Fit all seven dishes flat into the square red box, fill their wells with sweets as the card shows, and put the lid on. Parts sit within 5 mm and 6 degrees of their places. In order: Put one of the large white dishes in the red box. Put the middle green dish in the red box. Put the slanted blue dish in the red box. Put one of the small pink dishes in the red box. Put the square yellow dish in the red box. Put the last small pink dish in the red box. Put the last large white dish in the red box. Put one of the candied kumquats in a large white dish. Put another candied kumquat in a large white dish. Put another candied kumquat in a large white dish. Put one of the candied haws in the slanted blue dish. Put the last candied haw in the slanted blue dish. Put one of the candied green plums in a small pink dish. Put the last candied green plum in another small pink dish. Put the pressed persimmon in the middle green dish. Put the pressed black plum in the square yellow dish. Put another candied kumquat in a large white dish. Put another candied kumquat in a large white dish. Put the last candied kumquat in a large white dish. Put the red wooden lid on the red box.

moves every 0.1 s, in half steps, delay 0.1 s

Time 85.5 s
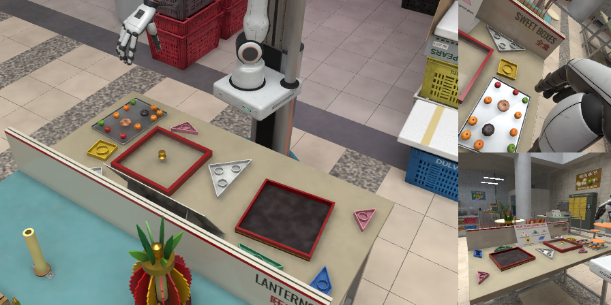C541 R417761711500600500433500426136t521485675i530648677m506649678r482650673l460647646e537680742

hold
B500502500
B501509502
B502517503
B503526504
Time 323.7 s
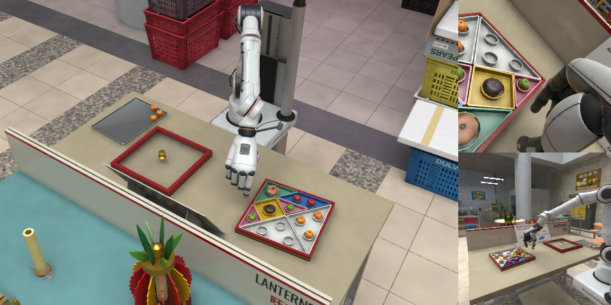C541 R522816573501600499478499402027t521533677i522601678m509562605r486558594l470555585e526715702

R405498589502546502500
R407500587504546504500
R409500591504546504500
R411500591504546502500
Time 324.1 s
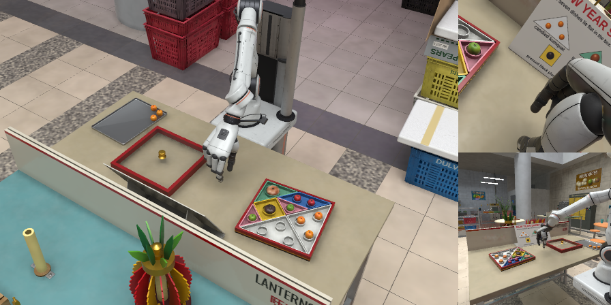C541 R502816592501600498446499416028t521533677i522601678m509562605r486558594l470555585e526713717

R411498593504546502500
R411500595504546504500
R415500595504544504500
R415500597504544502500
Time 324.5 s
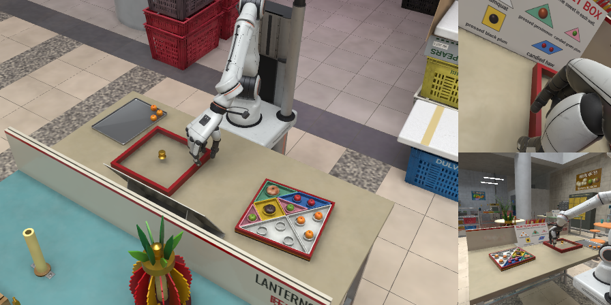C541 R483816612501600498421499439028t521533677i522601678m509562605r486558594l470555585e529714729

R418500599504544502500
R420500601504544502500
R422500601504544504500
R422498601504544504500
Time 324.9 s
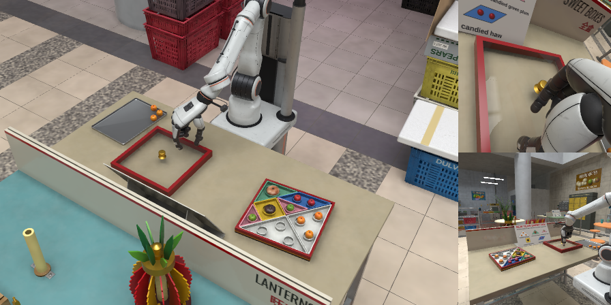C541 R465816633501600498405500468028t521533677i522601678m509562605r486558594l470555585e535716737

R422500603506544502500
R426500601506542502500
R428500603504542502500
R428500607504544502500
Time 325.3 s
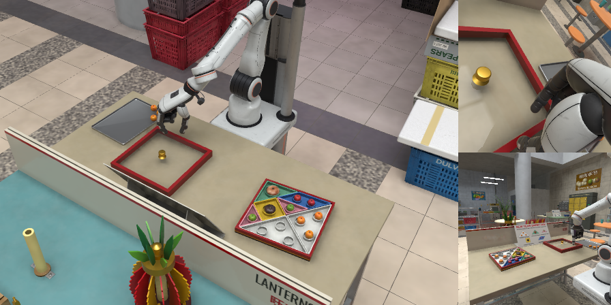C541 R448816655501600498400501499028t521533677i522601678m509562605r486558594l470555585e541717737

R430500605504542502500
R430500607504542502500
R436500599504538504500
R443500589506534504500
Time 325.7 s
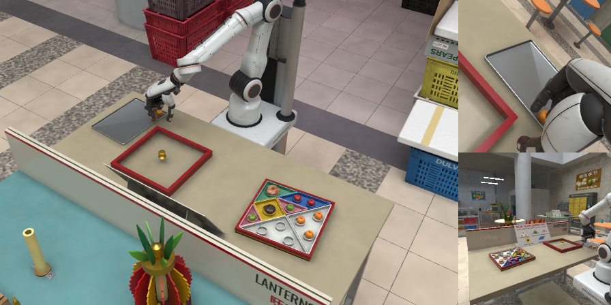C541 R433816677502600498405502530028t521533677i522601678m509562605r486558594l470555585e545717731

R459506567506526502500
R475512542504516502500
R488510520
hold
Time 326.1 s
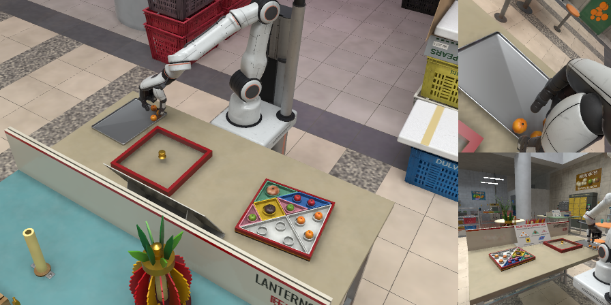C541 R425818690501600499411501545028t521533677i522601678m509562605r486558594l470555585e542715725

hold
hold
hold
hold
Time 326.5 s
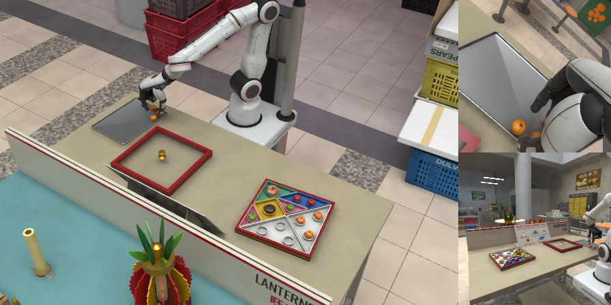C541 R425818690500600500411500545028t521533677i522601678m509562605r486558594l470555585e541715725

R500502500
hold
R500500498
hold
hold
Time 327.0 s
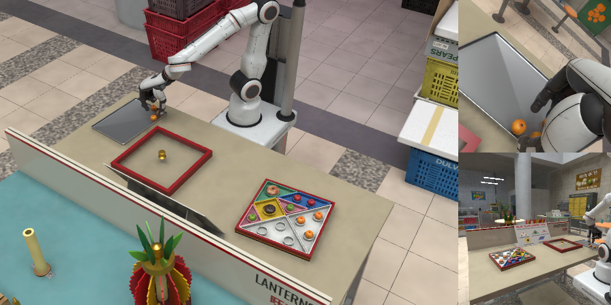C541 R425818690500600500411500545028t521533677i522601678m509562605r486558594l470555585e541715725

R496514494500502500500t500504500i499496500
R494526490t500507500i499494500
R494530492i499494500
R498526498t500506500i500493500
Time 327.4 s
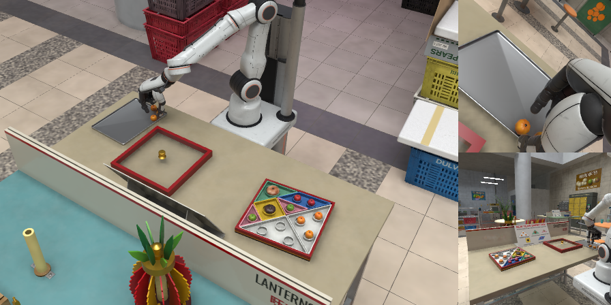C541 R424821689500600500411500545022t521536677i521598679m509562605r486558594l470555585e538715724

R500520500t500505500i500493500
R500510500t500505499i500493499
Rt500505499i501492499
Rt500501499i500497499
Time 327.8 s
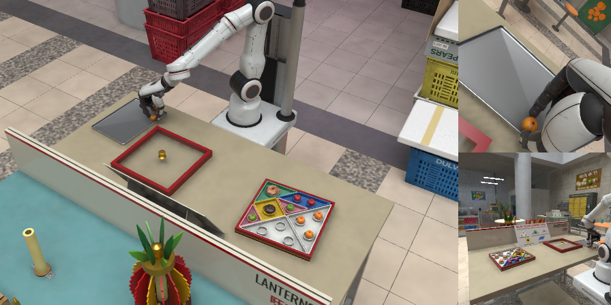C541 R424826688500600500411500545012t521543677i521590679m509562605r486558594l470555585e536714723

Rt501505499i501494499m500500499r500500499l500501498
Rt501509498i501491498m500499495r499500496l501500496
R500498500t501511497i501490497l501501496
R500494500m500500495r500500496l501501496
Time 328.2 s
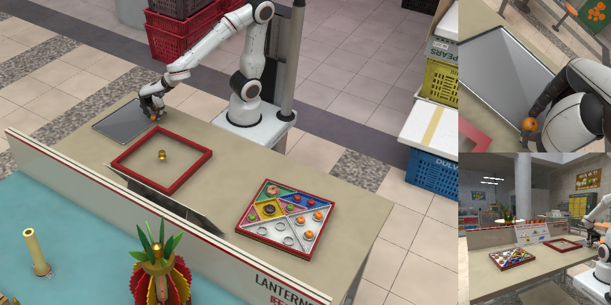C541 R424826688500600500411500545010t521543677i522588678m509562603r486558592l470556583e536714723

R500486500t501511497i502490497m500500495r500500496l501501496
R500476500r500501496
R500464500t501511498m500500496r500501496l500501497
R500458500m500500496r500501496l500501497
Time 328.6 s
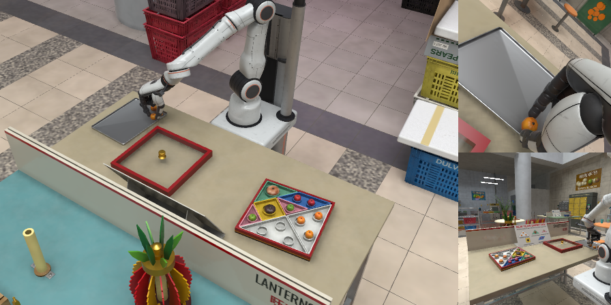C541 R424823688500600500411500546010t521544676i522587678m509562597r486558587l470557578e537714723

R500474502
R500490500m500500496r500501496l500501497
R500500500
Rm500501497r499502498l500501498
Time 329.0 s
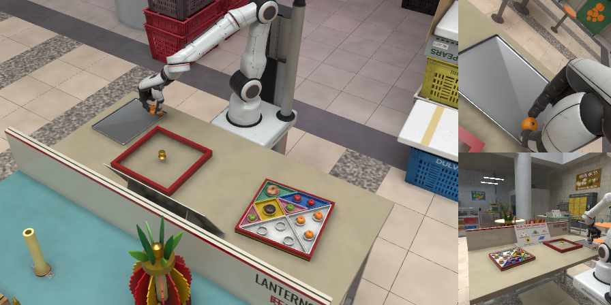C541 R424817689500600500411500546010t521544677i522587678m509562593r486559582l470558574e540715725

R502500498
R510494488500496500500m500502498r499502499
R522488474500490500500
R541490451500480500500
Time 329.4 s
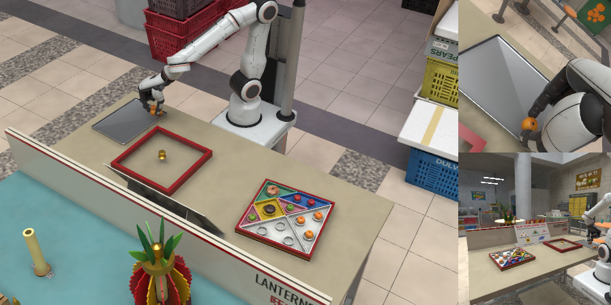C541 R425817687500600500410500544010t521544677i522587678m509564589r486560580l469559573e540715725

R559498429500474500500
R573500413500468498500
R579500405498464498500
R583500403498464498500
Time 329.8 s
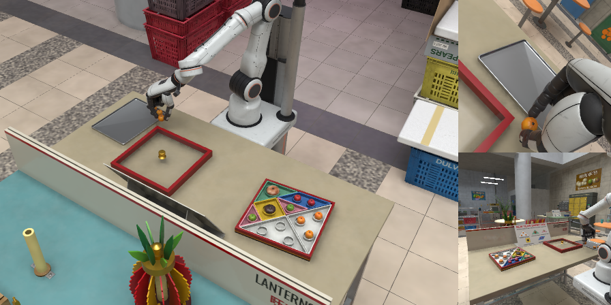C541 R437816673499600501404499527011t521544677i522587678m509564589r485561580l469559572e544717733

R582502401498462496500
R582502401498462494500
R582502401498462494500
R583500403496462496500
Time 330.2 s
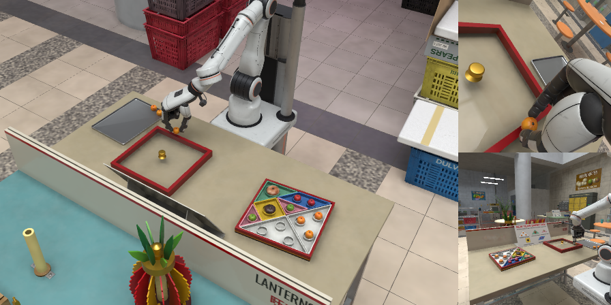C541 R455816652498600502400498500011t521544677i522587678m509564589r485561580l469559572e539717739

R584500399496462496500
R582500401498462496500
R582500401498462494500
R582500401496462494500
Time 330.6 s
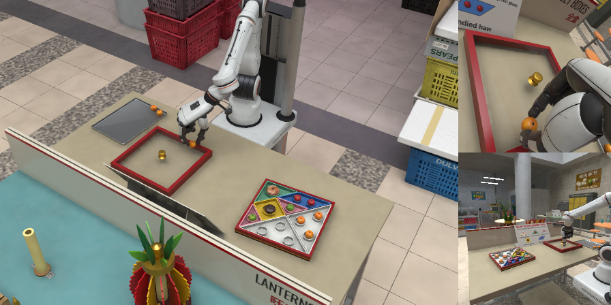C541 R473816630498600502404498472011t521544677i522587678m509564589r485561580l469559572e532716737

R582500401496462496500
R584500399498462496500
R582500401498464496500t502511497i501490497
R580500401496464496500
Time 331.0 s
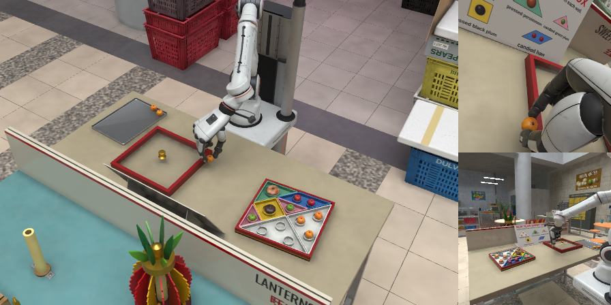C541 R492816609498600502415499447011t521544677i522587678m509564589r485561580l469559572e527714726

R580498401496462496500
R582498399496462496500
R582500401496462496500
R582500401498462496500
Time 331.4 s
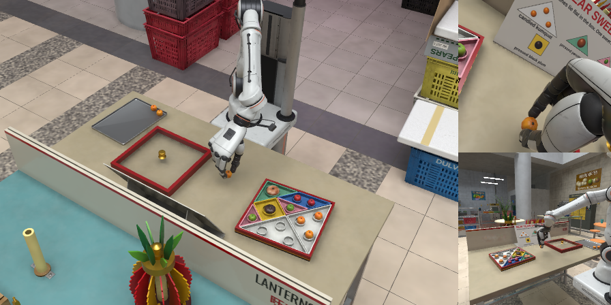C541 R510816587499600501433500426011t522544677i522587678m509564589r485561580l469559572e526714711

R580498401498462496500
R582498399496462496500
R582498399496462496500
R582498399496462496500
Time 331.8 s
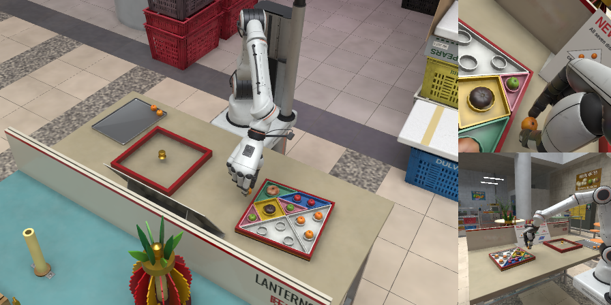C541 R528816566499600502456502410011t522544677i522587678m509564589r485561580l469559572e528717694

R580498401496464498500
R575498409494466498500
R565498419494470496500
R547500439496478496500
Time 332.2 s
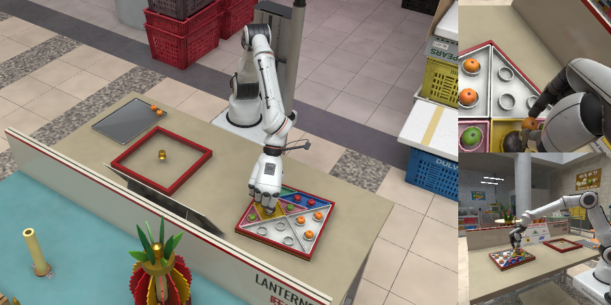C541 R546816545498600502482502402011t522544677i522587678m509564589r485561580l469559572e532724676

R529504462496486496500
R514502484
hold
R498498500
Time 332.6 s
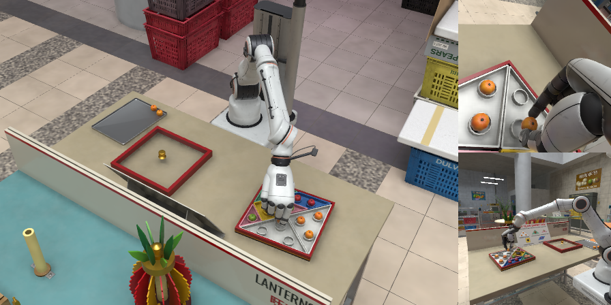C541 R554817536500600501494501400011t522544677i522587678m509564589r485561580l469559572e534729668

hold
R498500502t501510498i501491498
R498504504498500500500t501508498i501493498
R498510502t500506499i500494499m500499502l501500501
